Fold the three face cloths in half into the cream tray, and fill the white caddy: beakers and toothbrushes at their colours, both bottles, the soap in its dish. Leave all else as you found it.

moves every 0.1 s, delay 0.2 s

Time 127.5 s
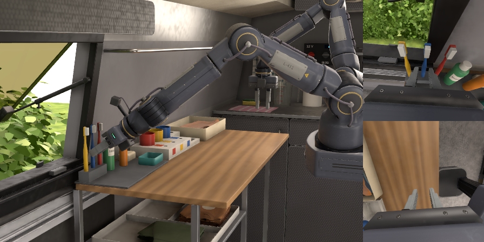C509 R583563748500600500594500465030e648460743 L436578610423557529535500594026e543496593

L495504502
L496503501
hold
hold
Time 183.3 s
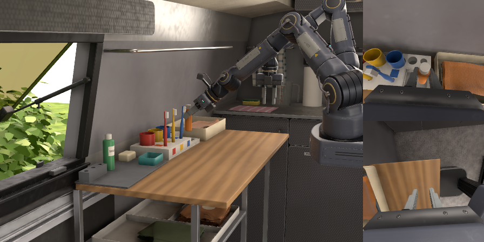C509 R596563786500600500594500465030e661460781 L503571745428564527535500594026e603483706

L477501508
L480501507
L481500506
L484501505
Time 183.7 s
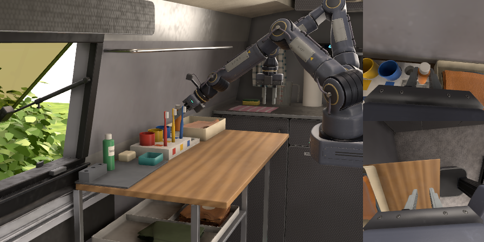C509 R596563786500600500594500465030e661460781 L493572749428565527535500594026e595489705

L488501504
L494499501
L499499500
hold
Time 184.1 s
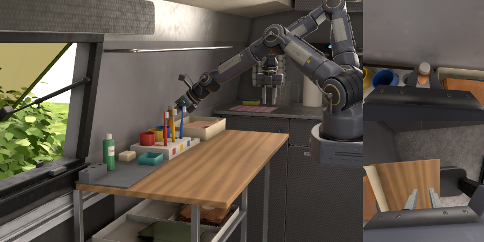C509 R596563786500600500594500465030e661460781 L486573751428564527535500594026e588494705

hold
L500499498
L500500498
L500501498
L500502498499500500500
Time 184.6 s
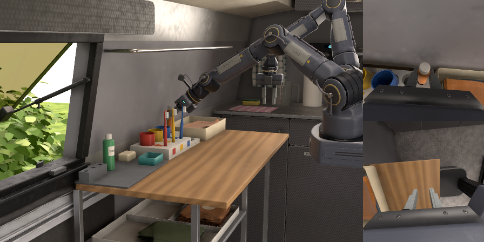C509 R596563786500600500594500465030e661460781 L486573751428564527535500594026e588494705

L501504499
L501506499
L501507499
L500508498
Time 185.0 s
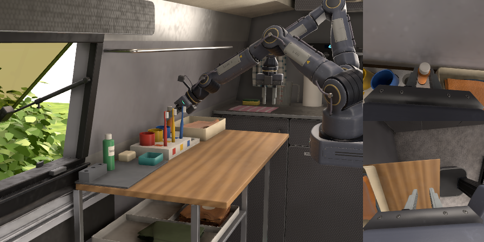C509 R596563786500600500594500465030e661460781 L486574751428565526535501594026e588495705

L500509498
L500509498
L501507498
L501505499
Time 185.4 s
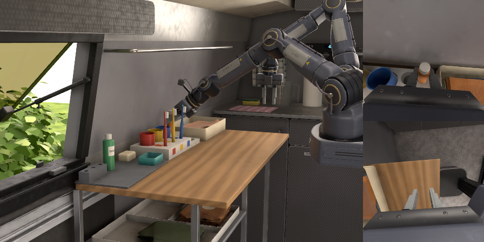C509 R596563786500600500594500465030e661460781 L486578751428565526535501594026e587498706

L501505499
L500504499
L501503499
L501502499
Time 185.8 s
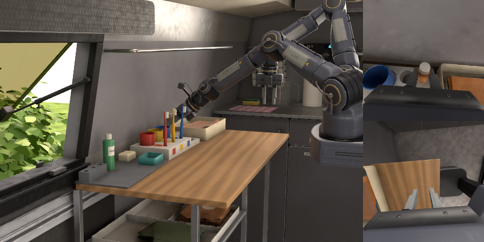C509 R596563786500600500594500465030e661460781 L486581751428565526535501594026e587500707

hold
hold
hold
hold
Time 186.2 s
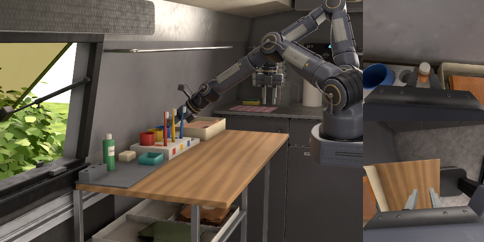C509 R596563786500600500594500465030e661460781 L486583751428565526535501594026e587501707

hold
L501499498
hold
hold
hold
L500499498501500500514
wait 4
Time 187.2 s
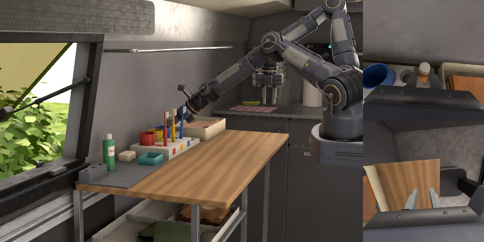C509 R596563786500600500594500465030e661460781 L486583751428565527535500594026e586500707

hold
hold
L501499499
hold
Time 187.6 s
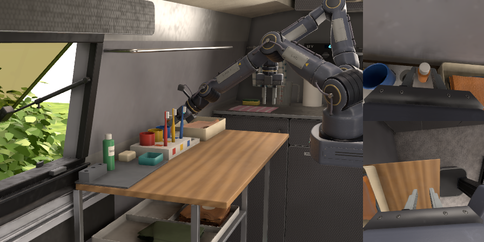C509 R596563786500600500594500465030e661460781 L486583751428564527535500594040e587500707

hold
hold
L505494497
L510489496
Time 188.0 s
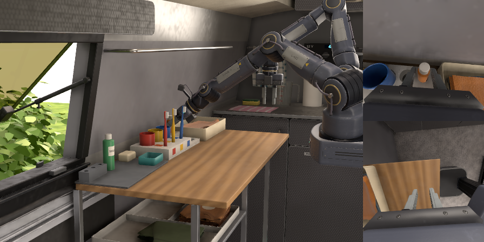C509 R596563786500600500594500465030e661460781 L486583751428564527535500594040e587500707

L515485495500500501500
L518485493
L522485490
L527486488
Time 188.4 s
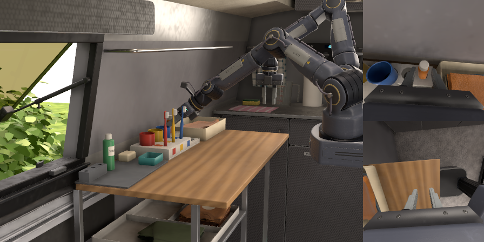C509 R596563786500600500594500465030e661460781 L490579750428564527535500594040e590496707

L530487488
L531488487
L529491483
L527494480500500501500
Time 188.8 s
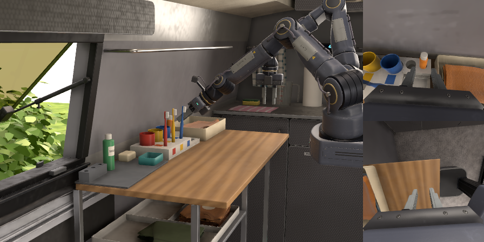C509 R596563786500600500594500465030e661460781 L501573746428564527535500594040e600487707

L524495476
L521495473501500501500
L514496471501500502500
L506497472e504493495
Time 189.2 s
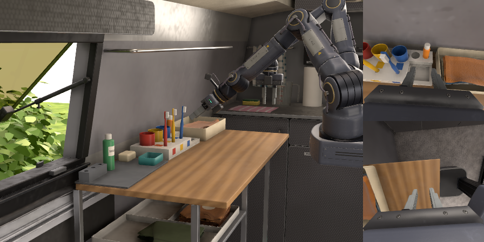C509 R596563786500600500594500466030e661460781 L513570737427563527535501594040e610480705

L499496471500499501500e497494493
L493496469500499501500
L489497466501499502500
L488497463
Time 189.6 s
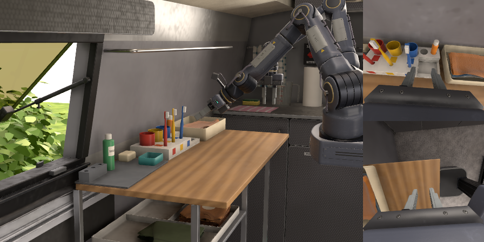C509 R596563786500600500594500466030e661460781 L516569725426561527535500594040e612475702

L487496459500499502500
L485497456
L484497454501499501500
L484497453501499502500
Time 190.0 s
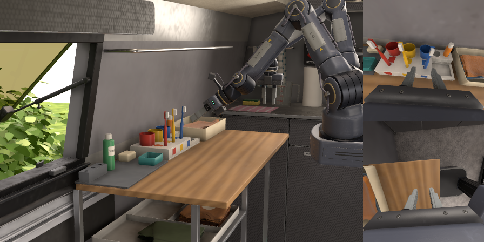C509 R596563786500600500594500466030e661460781 L511567710424559527534501594040e604471694

L484497454e476496473
L484497455501499501497e477498472
L485497457501499502500
L485497457
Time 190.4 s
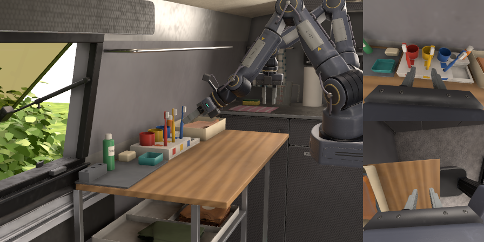C509 R596563786500600500594500465030e661460781 L503567690423558526533501594040e593468682

L484497460501499502500
L483497459
L481498462500499502500e484505477
L479497463500498502500e484507481
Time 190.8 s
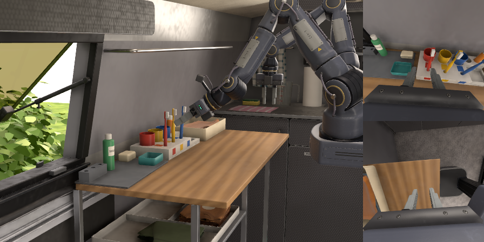C509 R596563786500600500594500465030e661460781 L496566671421555526532500595037e584468669

L478497464501498502500e483508481
L476497464501498502500e483509480
L475498466e484512481
L475498470501499502500
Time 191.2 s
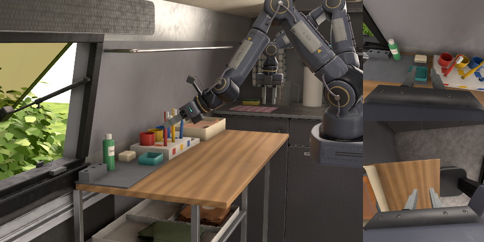C509 R596563786500600500594500465030e661460781 L487565655419553525530500596037e577470658

L476498473501498502500
L475498476500498502500
L472498480
L469499483
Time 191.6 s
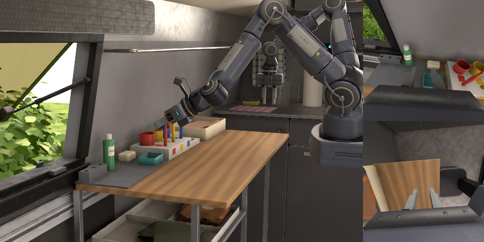C509 R596563786500600500594500466030e661460781 L475564641417551524528500596037e570475651

L465499487e482522494
L464500490e482525496
L468500493e483524494
L474499494e487520496
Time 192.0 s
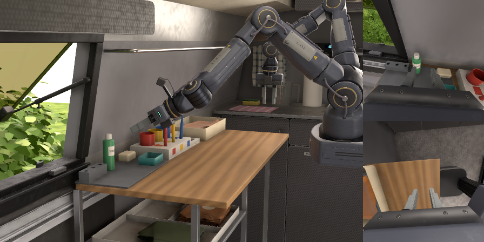C509 R596563786500600500594500465030e661460781 L463564634417550523527501596037e563483646

L486499497
hold
hold
hold
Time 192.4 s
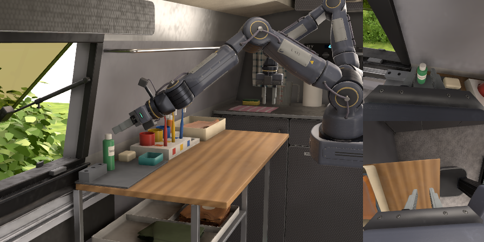C509 R596563786500600500594500465030e661460781 L450565631417550523527501596037e558491645

hold
hold
hold
L501498501
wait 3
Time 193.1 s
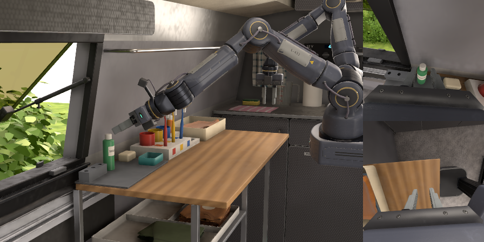C509 R596563786500600500594500465030e661460781 L450564632416550523527501596037e558491645

L497502500501500500500
L494504501
L492506501
L492506502
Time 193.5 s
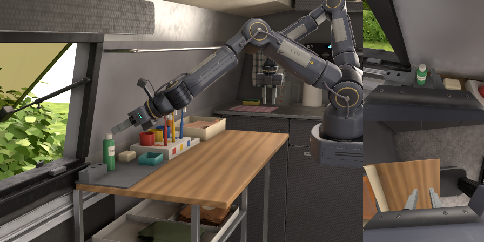C509 R596563786500600500594500465030e661460781 L449565632416550523527500596037e558492645

L492505502
L492503502
L493504502
L494504502
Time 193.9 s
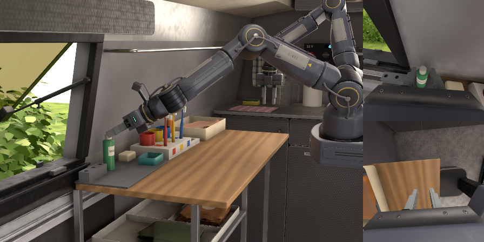C509 R596563786500600500594500465030e661460781 L445568633417550523527500596037e555496645

L495503502
L496501502
L498500501
hold
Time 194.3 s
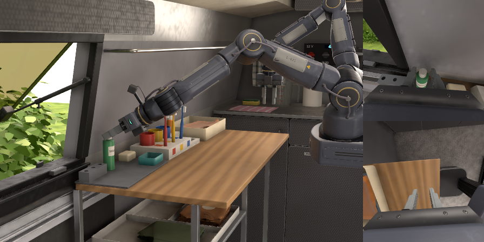C509 R596563786500600500594500465030e661460781 L441570634417550523527500596037e554500645

hold
L502499500500500500494
hold
hold
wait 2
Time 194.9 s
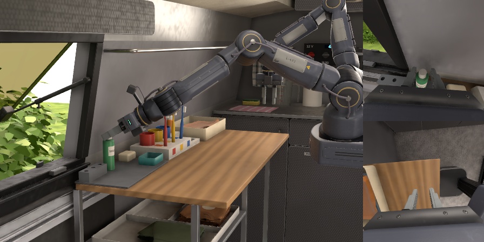C509 R596563786500600500594500465030e661460781 L441570634417550523527500596037e553501645

L501499500500500500494
hold
L501499499500500500494
hold
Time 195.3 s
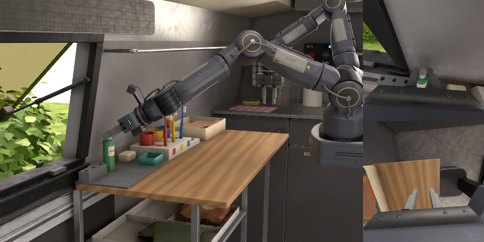C509 R596563786500600500594500465030e661460781 L441570634417550523527500596025e553501645

L501499500500500500494
hold
L501499500500500500494
hold
hold
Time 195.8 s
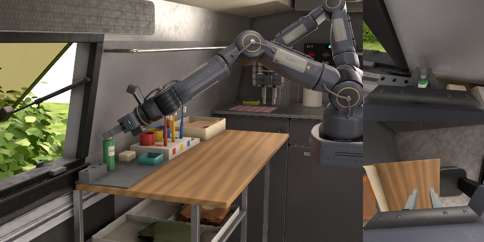C509 R596563786500600500594500465030e661460781 L441570634417550523527500596020e553501645

L502495500
L503490499500501501500
L503486499
L504486499
L510487498
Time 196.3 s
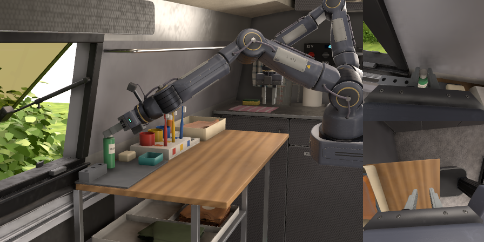C509 R596563786500600500594500465030e661460781 L442567633417550524527500596020e554500645

L516489497
L523490496
L529491496
L532492497
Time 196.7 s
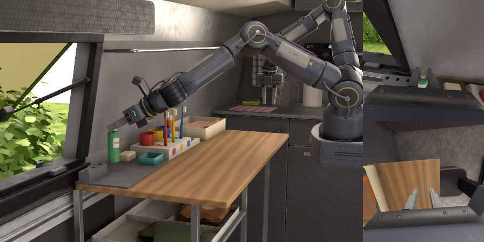C509 R596563786500600500594500465030e661460781 L446563632416550524527500596020e557494644

L532494497e514479502
L530496500500499500500
L530497504
L532497507500499500500
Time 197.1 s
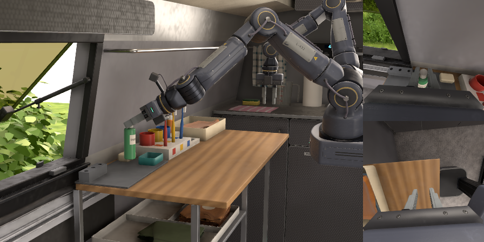C509 R596563786500600500594500465030e661460781 L460560631416550524527500596020e563483644

L534498510500499500500
L536498515500499500500
L535498518500499500500
L533498520500498500500e517486515
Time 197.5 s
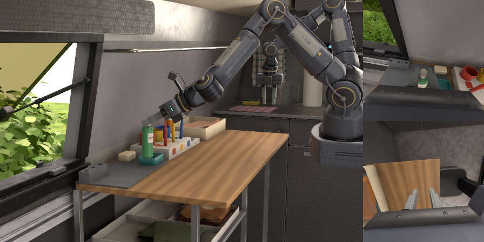C509 R596563786500600500594500465030e661460781 L474559635416550522525500597020e570474646

L530499522e516489518
L525499524500499500500e515491517
L522499526500499500500e514492519
L518499527500497500500e513495524
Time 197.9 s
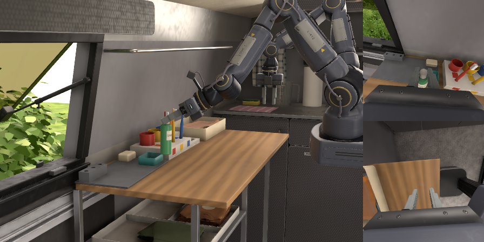C509 R596563786500600500594500465030e661460781 L488559644415550520523500597020e579468651

L515499529500496500500e513497529
L515499531500495500500e515499534
L516499533501495500500e518501538
L516499534500495500500
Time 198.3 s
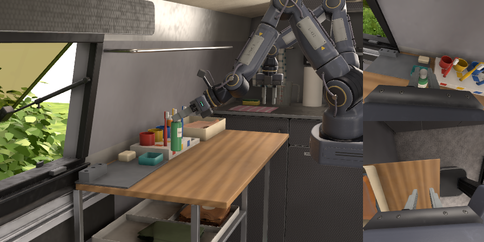C509 R596563786500600500594500465030e661460781 L495559657415550516518500598020e585465662

L516499535500495500500
L517499537500495500500
L517499537500495500500
L517499538500496501500
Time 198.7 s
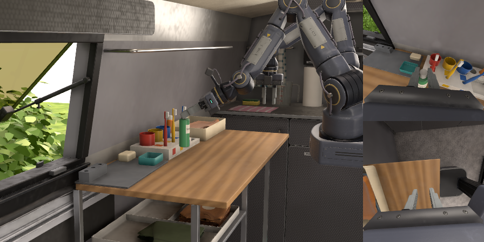C509 R596563786500600500594500465030e661460781 L502559672414550509511500599020e595466679

L516499537500496501500
L516499536500495500500
L516499536501495500500
L516499536501495500500
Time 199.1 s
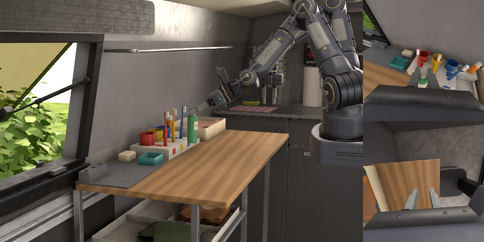C509 R596563786500600500594500465030e661460781 L509559689413550503504500600020e610472697

L515499534500495500500
L514499532500495500500
L512499531500495501500
L509499530500496501500
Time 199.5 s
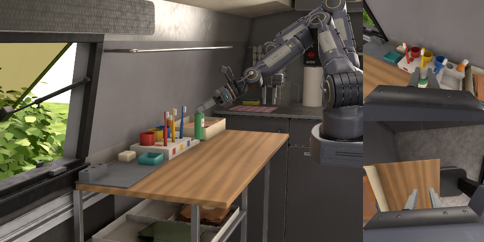C509 R596563786500600500594500465030e661460781 L516559705413550497496500600020e629483712

L507499531500496500500
L503498533500496500500
L499498535500495500500e506533511
L494499533500495500500e496530510
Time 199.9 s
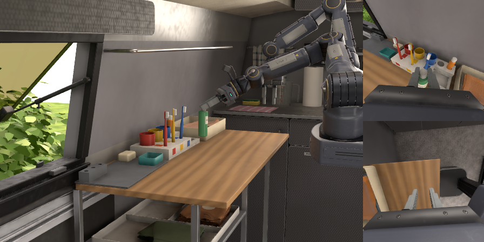C509 R596563786500600500594500465030e661460781 L519559719414550491489500599020e642500720

L490499529500496500500
L486499524501496500500
L481499518501496500500
L473499512
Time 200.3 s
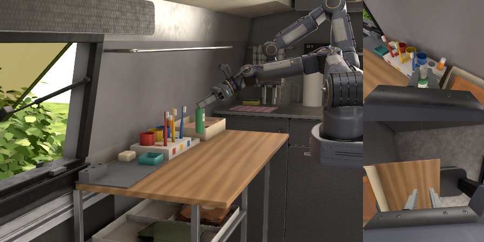C509 R596563786500600500594500465030e661460781 L516558734415550484482500598020e642514725

L466499507
L463499504
L465499502
L471499500
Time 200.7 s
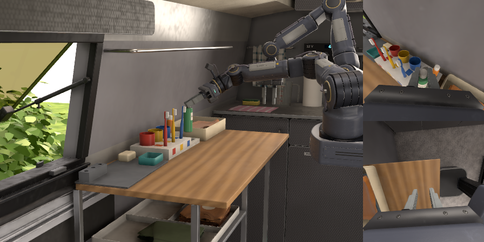C509 R596563786500600500594500465030e661460781 L503559739415550482479500598020e629518727

L479500499
L483499498
L484500497
L486500497
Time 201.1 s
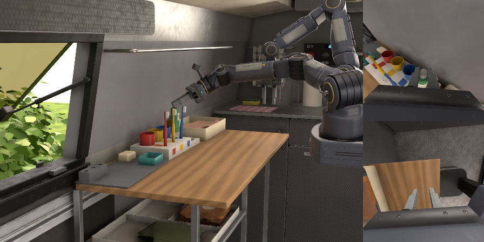C509 R596563786500600500594500466030e661460781 L491559740415550482479500598020e616520725

L488500497
L491499498
L493499498
L496499498
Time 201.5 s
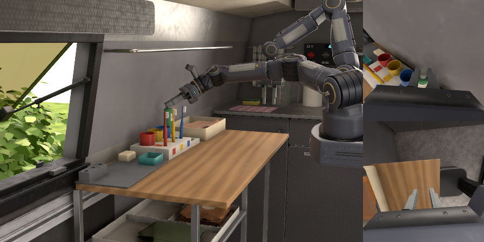C509 R596563786500600500594500465030e661460781 L485559739415550482479499598020e609521724

hold
hold
hold
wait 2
L501499498
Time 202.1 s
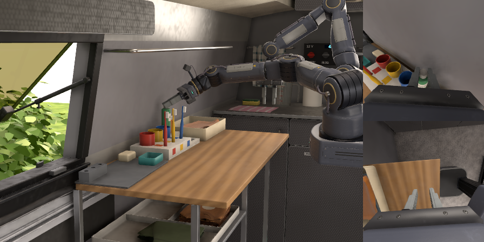C509 R596563786500600500594500465030e661460781 L483559739415550482479499598020e606521723

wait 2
L500500498500499500500
L499500498
L499501498
L500502498
L500502498
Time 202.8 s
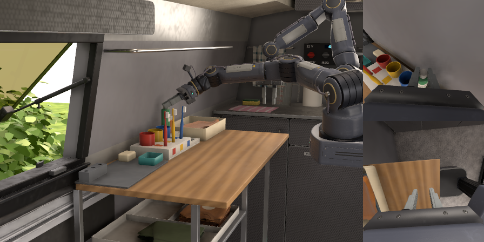C509 R596563786500600500594500465030e661460781 L483560739415550482479500598020e606521723

L500503498
L501504499
L501504499
L501503499
